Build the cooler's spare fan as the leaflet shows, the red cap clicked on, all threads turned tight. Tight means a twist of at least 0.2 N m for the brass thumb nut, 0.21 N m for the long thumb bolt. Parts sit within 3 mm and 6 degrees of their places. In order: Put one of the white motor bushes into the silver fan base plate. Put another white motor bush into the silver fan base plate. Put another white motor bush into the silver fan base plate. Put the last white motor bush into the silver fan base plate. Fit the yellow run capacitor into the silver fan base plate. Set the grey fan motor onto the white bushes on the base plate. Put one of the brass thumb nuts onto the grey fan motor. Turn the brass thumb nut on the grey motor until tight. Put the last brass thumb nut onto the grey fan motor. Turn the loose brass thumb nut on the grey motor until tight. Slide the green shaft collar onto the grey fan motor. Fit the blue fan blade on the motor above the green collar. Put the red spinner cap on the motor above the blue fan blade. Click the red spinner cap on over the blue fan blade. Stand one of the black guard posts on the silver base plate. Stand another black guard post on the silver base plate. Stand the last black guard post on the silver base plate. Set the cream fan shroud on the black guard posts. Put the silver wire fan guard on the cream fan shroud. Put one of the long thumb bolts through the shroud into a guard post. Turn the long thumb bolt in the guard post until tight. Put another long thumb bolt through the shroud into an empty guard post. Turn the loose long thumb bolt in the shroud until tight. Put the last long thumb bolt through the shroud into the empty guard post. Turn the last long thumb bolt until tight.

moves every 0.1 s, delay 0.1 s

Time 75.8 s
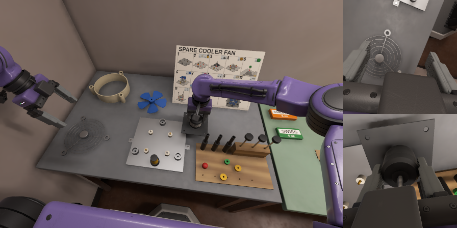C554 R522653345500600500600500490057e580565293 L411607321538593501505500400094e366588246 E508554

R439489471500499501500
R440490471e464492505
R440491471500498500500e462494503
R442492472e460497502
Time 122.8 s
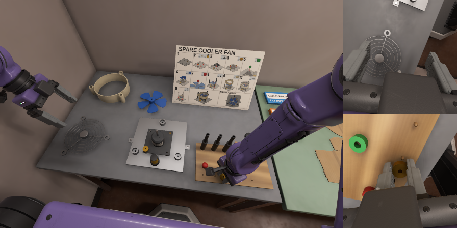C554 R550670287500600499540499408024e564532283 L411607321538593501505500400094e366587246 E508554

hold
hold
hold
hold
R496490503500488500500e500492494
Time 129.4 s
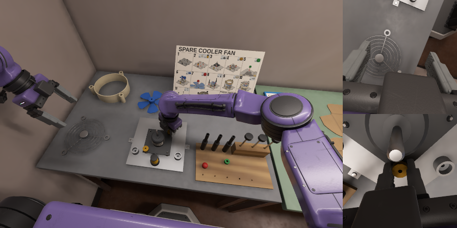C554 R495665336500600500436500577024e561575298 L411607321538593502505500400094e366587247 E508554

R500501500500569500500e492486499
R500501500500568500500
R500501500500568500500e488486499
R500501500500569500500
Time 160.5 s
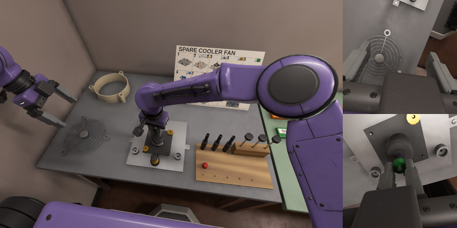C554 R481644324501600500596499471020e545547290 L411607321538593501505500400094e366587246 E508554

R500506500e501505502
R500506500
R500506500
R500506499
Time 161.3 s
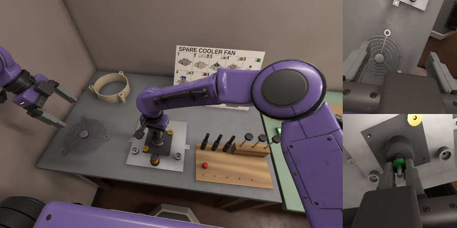C554 R481649324501600500596499471020e545550291 L411607321538593501505500400094e366587246 E508554

R500506500
R500506500
R500506500
R500506500
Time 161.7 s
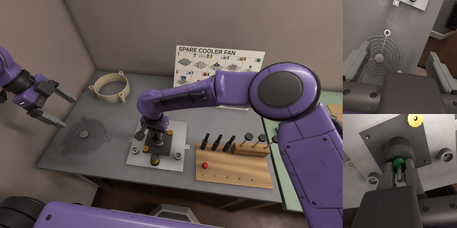C554 R481651324501600500596499471020e544551292 L411607321538593501505500400094e366587246 E508554

hold
hold
R500501499
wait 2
R500501499500500500511 L507506508500497501460
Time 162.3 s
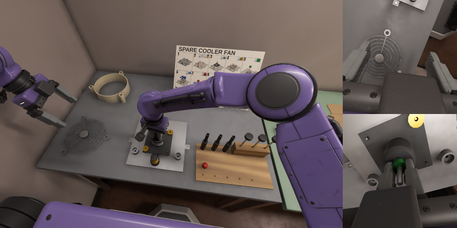C554 R481652324501600500596499471020e544552292 L411607321538593501505500400094e366587247 E508554

R500499499500499500500 L516513518500494501460
R501489500500497500500 L526522530500488502460
R504475500501494500500 L533528538500483503489
R515462498503486500500e523474494 L537532543500478504500
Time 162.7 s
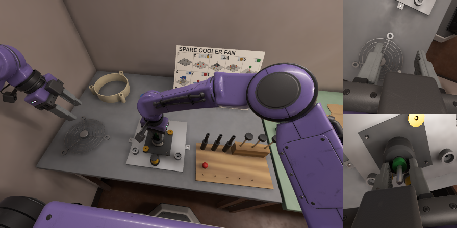C554 R481651324501600500596499472031e544551292 L415611327536593503511499401054e366583250 E508554

R526456494505477499540e537468491 L539533545499475505500
R537458491507470499540e549469489 L539533546499472505500
R543464490508466500533 L539533546499470505500
R545472490509464501500 L539534546499468505500
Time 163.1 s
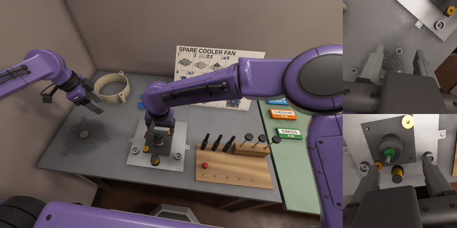C554 R489637322500600506600500495071e555541289 L428623342529595510539498408050e370563265 E508554

R544477490508463502500e564489483 L538533545498467505500
R542480489508463502500e567499481 L539533545497467504500
R542481489508463503500 L539533545497468504500
R542482488507463504500 L540534544497469503500
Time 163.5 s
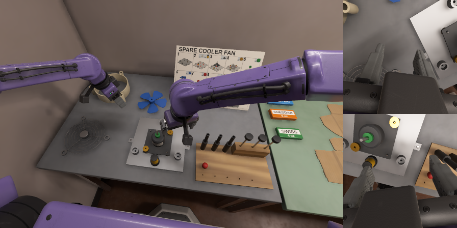C554 R504628319493598516592500539094e578536283 L441635359517597516572499430050e387550286 E508554

R543481488507463505500 L540534544496469503500e569513547
R544480486506463506500 L540534543496471502500e567526541
R546479486505464506500 L540534543497473502500e566536534
R546480485504467506500 L538533539498478501500
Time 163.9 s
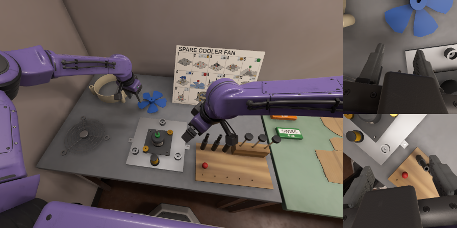C554 R519621315479596519565500576094e603542272 L454647374507599514592499462050e411553304 E508554

R544481486503472506500 L534532535498482501500
R536485487501479504500 L524528525499488500500
R527489490500486503500 L515523516500492500500
R515493495 L507514508
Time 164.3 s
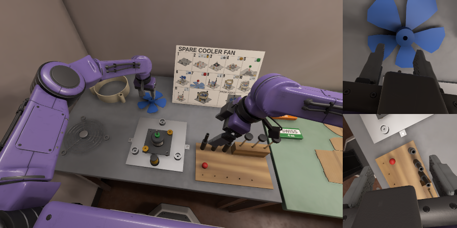C554 R534614310466593513534499594094e621553255 L466658387502599511599500484050e432569312 E508554

L502507503
L500502501500500499500
hold
L500500500
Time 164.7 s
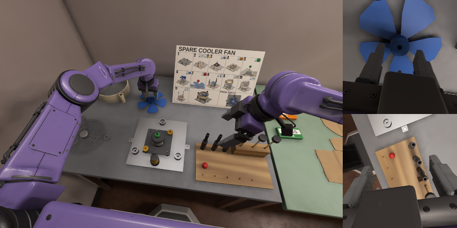C554 R538612309464593510528500596094e624555251 L468662389502599512599500487050e436573312 E508554

L500501500
L501507502
L501514504501499501500
L501518504
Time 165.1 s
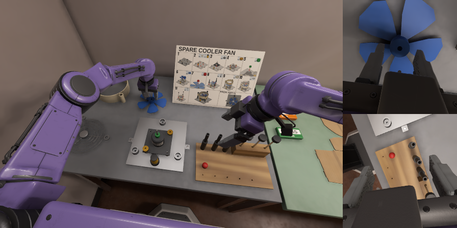C554 R538612309464593510528500596094e624555251 L468663390502599512599499487050e436574312 E508554

L500516503
L500510501
L500505500
hold
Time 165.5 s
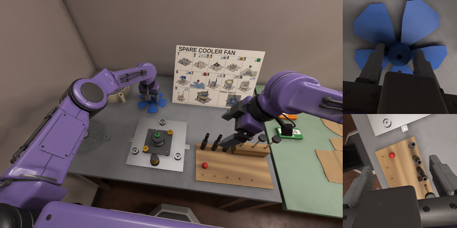C554 R538612309464593510528500596094e624555251 L468668390501599512599500488050e439580312 E508554

L500500500500500500477
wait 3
L500500500500500500492
hold
hold
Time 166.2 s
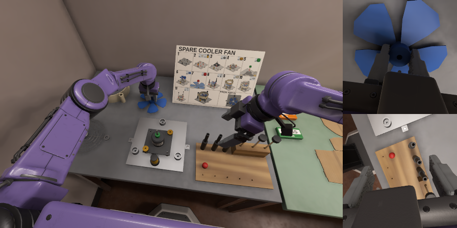C554 R538612309464593510528500596094e624555251 L468668391501599512599500488035e439580312 E508554

L500487499
L501474496500499500500
L502457489500498500500
L504450478499497500500
L506448466499497500500e473441490
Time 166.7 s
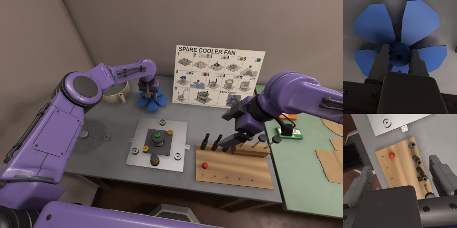C554 R538612309464593510528500596094e624555251 L468661389501599513599500489035e437572312 E508554

L508453455499496500500
L510462446499496500500
L511469441499495500500
L511474438499495500500e488453476
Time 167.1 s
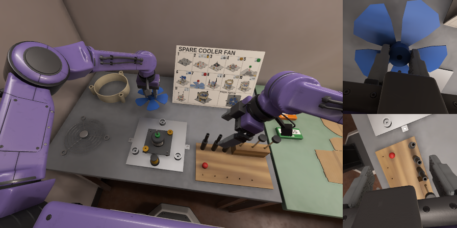C554 R538612309464593510528500596094e624555251 L471644375501599513600500494035e428551307 E508554

L512475437499495500500e491457475
L511476437499496500500e494460474
L512476438499496500500e498461472
L512478437499496500500e500464471
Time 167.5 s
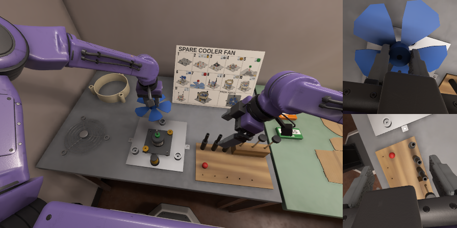C554 R538612309464593510528500596094e624555251 L476635353500599513600500499035e425534298 E508554

L512482438499496500500e502469472
L511494445499497500500e506477478
L509507457499498500500e511486488
L505517474e513496498
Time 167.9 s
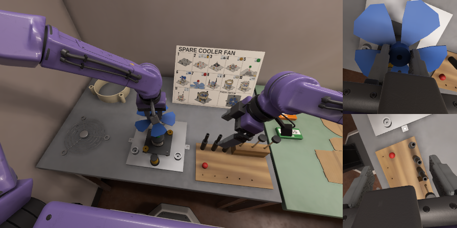C554 R538612309464593510528500596094e624555251 L480629332500599513600500504035e425523288 E508554

L502519489e511502504
L500514498e506504505
Le503503503
hold
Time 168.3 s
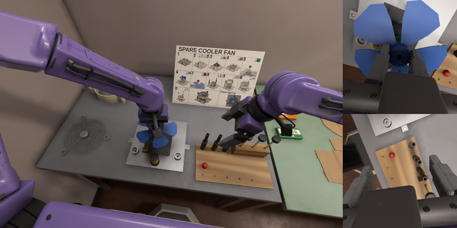C554 R538612309464593510528500596094e624555251 L481635325499599512600500505035e429522288 E508554

hold
hold
L500500500
L500502500
